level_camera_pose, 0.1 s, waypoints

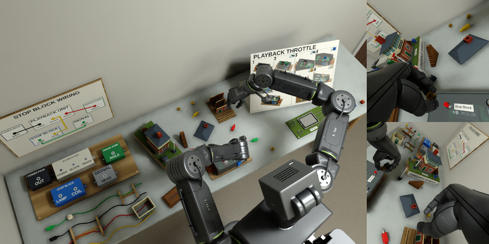R 236 1217 754, 2 100 0, -99 2 -16, 8, tips 13 25 104, 13 54 105, 5 36 63, -8 34 56, -17 33 50. L 148 1327 575, 1 100 0, 90 0 -44, 12, tips 12 -26 104, 20 -48 105, 5 -53 105, -9 -33 55, -18 -32 50. Base. Camera 2256, 2 87 49, 100 -2 0
R559804438502600500401502484008t500500500i500500500m500500500r500500500l500500500 L537832394501600500590500456012t500500500i500500500m500500500r500500500l500500500 B500500500

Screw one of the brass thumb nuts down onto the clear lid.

R559804438502600500401502484009r500500499l500500499 L537832394500600500593500463000t501492498i499502498m500505499r500500498l500500498
